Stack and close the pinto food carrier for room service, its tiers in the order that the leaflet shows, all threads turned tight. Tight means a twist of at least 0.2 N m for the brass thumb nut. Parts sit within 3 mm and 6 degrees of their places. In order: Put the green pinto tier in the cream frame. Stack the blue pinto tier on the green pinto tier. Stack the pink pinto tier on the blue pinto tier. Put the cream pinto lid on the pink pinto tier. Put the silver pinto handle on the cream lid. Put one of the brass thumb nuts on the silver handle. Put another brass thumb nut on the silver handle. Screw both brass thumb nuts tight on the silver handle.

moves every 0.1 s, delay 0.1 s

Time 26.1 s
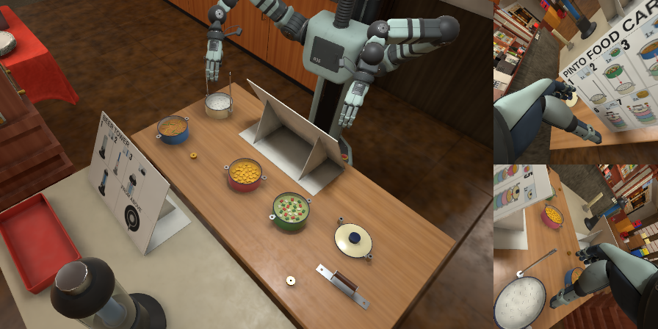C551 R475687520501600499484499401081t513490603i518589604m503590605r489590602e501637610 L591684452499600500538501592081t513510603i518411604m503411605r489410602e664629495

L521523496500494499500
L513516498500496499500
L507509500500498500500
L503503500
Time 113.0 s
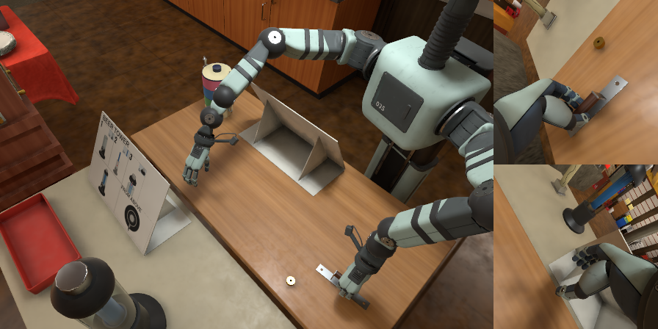C551 R467710409500600501448500415056t512505605i518573606m503573605r489574603e523630477 L577733332517596520565474572016t513478605i518449606m503448605r489448602e613617325

Lt500501500i500501499m500505500r500506500
Lt500497500i500504499m500501500r500506500
Lt501490498i499507498m500501499r501502499
Lt501482495i499510497m500502498r501502499
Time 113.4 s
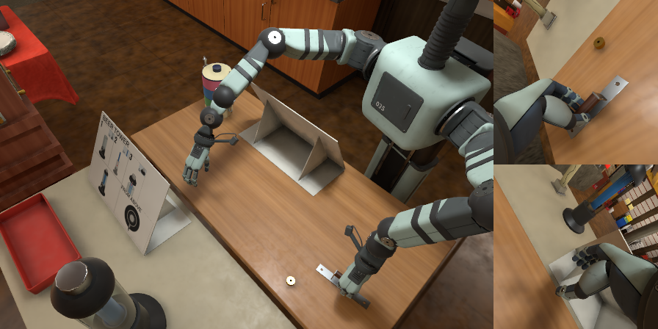C551 R467710409500600501448500415056t512505605i518573606m503573605r489574603e523630477 L577733332517596520565474571015t513479605i518451606m503451606r489453603e613617325

L501500501t502479493i499511496m500504498r501503499
Lr500502499
L500499501t501481494r500503499
L500494501
L501488500
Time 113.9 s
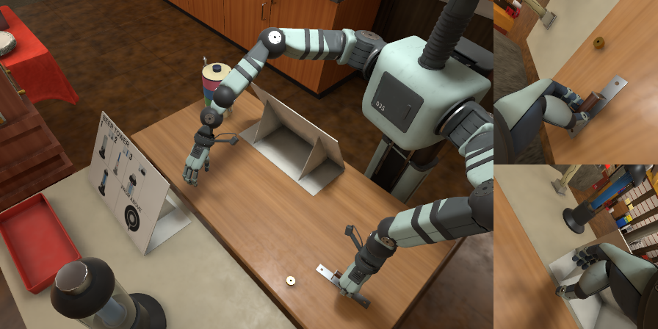C551 R467710409500600501448500415056t512505605i518573606m503573605r489574603e523630477 L577733332517596520565473571013t513477605i518452606m503451605r489452603e614616325

L501482500
L501477501
L501481501
L501488501
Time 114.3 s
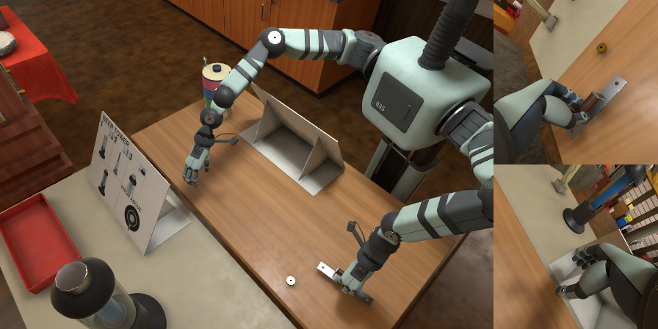C551 R467710409500600501448500415056t512505605i518573606m503573605r489574603e523630477 L577724332517596520565474571013t513477605i518452606m503451605r489452603e617610326

L501494500
hold
hold
hold
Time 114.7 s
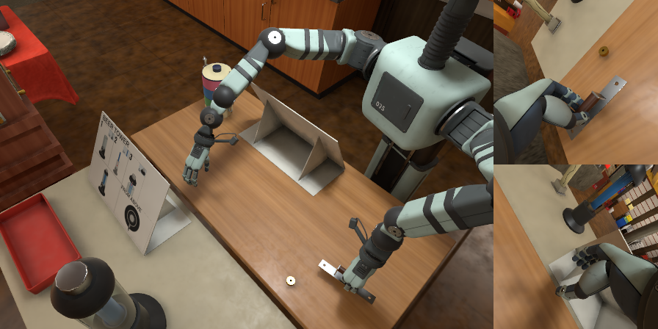C551 R467710409500600501448500415056t512505605i518573606m503573605r489574603e523630477 L577723332517596520565474571013t513477605i518452606m503451605r489452603e618609326

R501494501 L501491501
R501487501 L498482502
R502477501 L487475504
R501470500e502488501 L474470507e490484513
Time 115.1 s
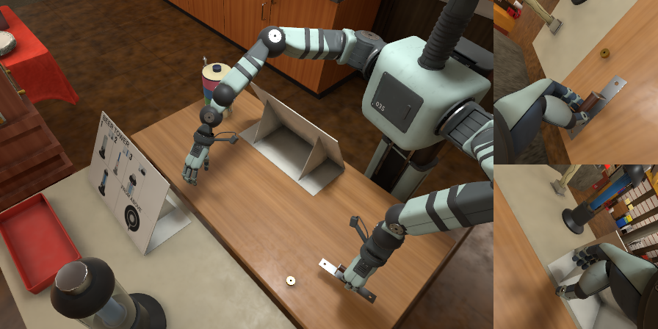C551 R467706409500600501448501415056t512505605i518573606m503573605r489574603e523626478 L576718332517596520565474571013t513477605i518452606m503451605r489452603e618604328

R500470500 L463470510e482487517
R500474501 L457474512
R501482501 L455476512
R501489500 L455476512
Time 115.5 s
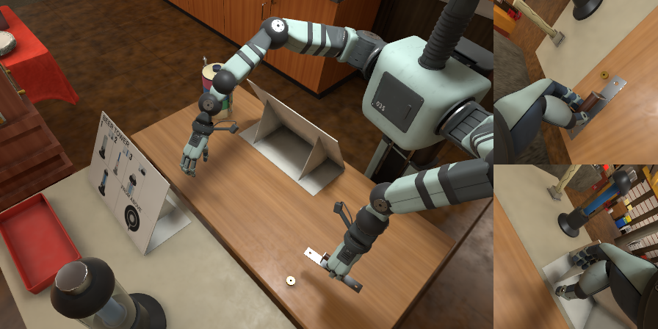C551 R467694409499600501448500415056t512505605i518573606m503573605r489574603e524621479 L559706336517596520565474571013t513477605i518452606m503451605r489452603e609599337

R501494501 L457477512
L458477512
L463479511
L469482508499500501500
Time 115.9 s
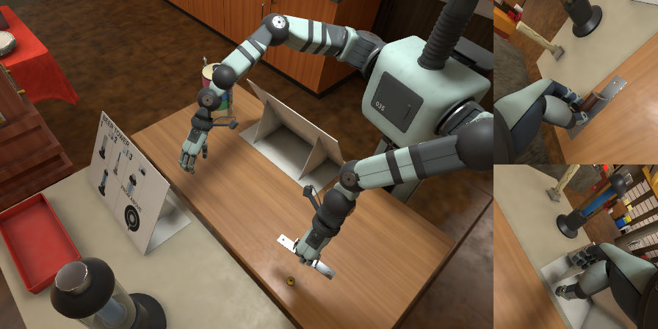C551 R466692409500600501448500415056t512505605i518573606m503573605r489574603e524620479 L539697341517596520565473572013t513477605i518452606m503451605r489452603e600597347

L479488505
L488492504
L495495502
hold
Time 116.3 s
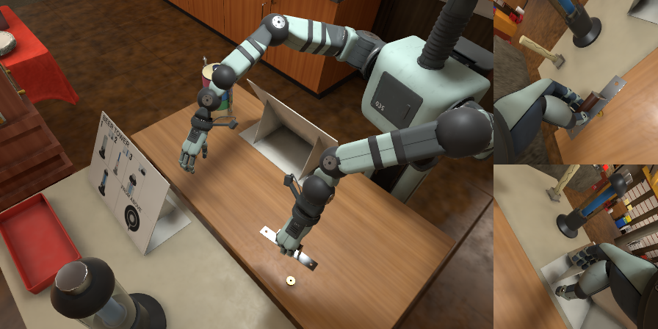C551 R466692409500600501448500415056t512505605i518573606m503573605r489574603e524620479 L530692344517597519565474572013t513477605i518452606m503451605r489452603e596598351

R502499500 Lt500481494m500503499r501504498
hold
hold
hold
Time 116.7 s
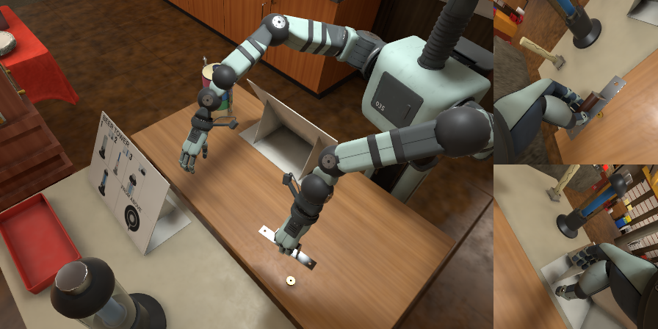C551 R466692409500600501448500415056t512505605i518573606m503573605r489574603e524620479 L530692344517597519565474572013t513477605i518452606m503451605r490453602e596598351

R502499500 L502499499
Lt500482494r500502499
L502499499
R502499500
hold
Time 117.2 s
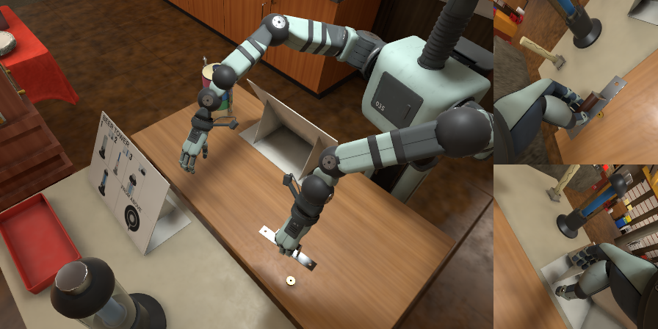C551 R467692409500600501448500415056t512505605i518573606m503573605r489574603e524620479 L530692343517597519565474572013t513477605i518451606m503451605r489452602e596598351

hold
B500498500
B499494500
B498487499
B497480498
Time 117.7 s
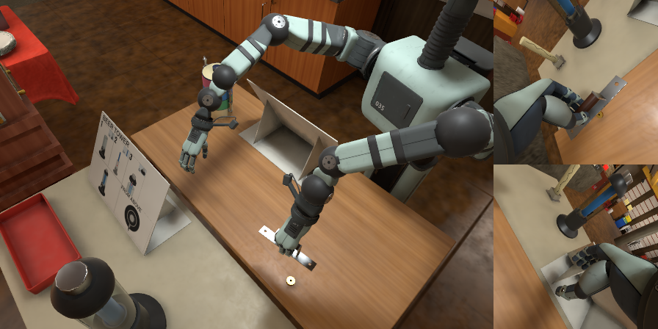C551 R466692410499600501448501415056t512505605i518573606m503573605r489574603e523620482 L530692344517597520565474572013t513477604i518451606m503451605r489452602e595598353

B497473498
B496467498
B495461498
B494456497
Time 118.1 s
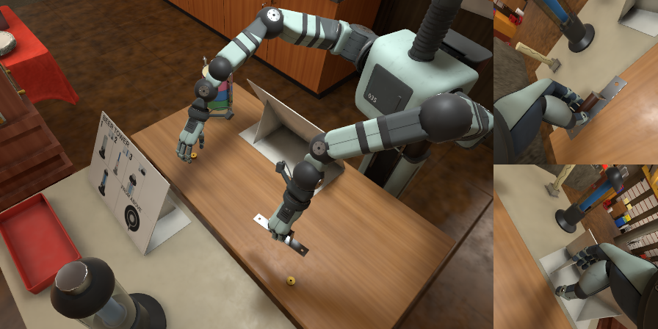C551 R461692423499600501447500415056t512505605i518573606m503573605r489574603e518620496 L525692357517597520565474571013t513477604i518451606m503451605r489452602e590598367

B493452497
B493448496
B492443496
B492440496
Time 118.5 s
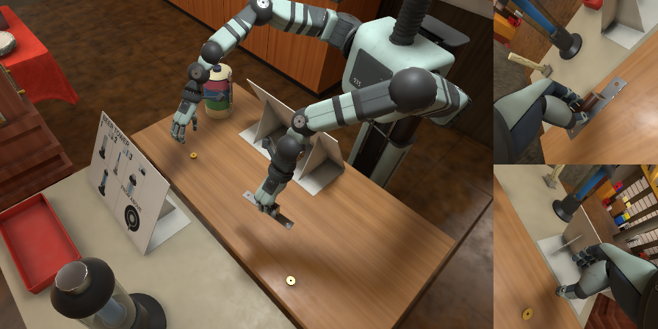C551 R453692446499600501446500416056t512505605i518573606m503573605r489574603e511620519 L516692380517597519566474571013t513477604i518451606m503451605r489452602e581598389

B492437496
B492437496
B491434495
B491435495
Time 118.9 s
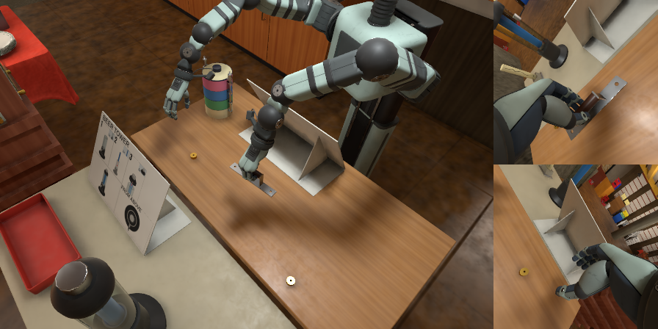C551 R443692475500600501445500416056t512505605i518573606m503573605r489574603e502620548 L505692408517597519567474570013t513477604i518451606m503451605r489452602e570598417

B491434496
B491436496
B491437496
B492440496
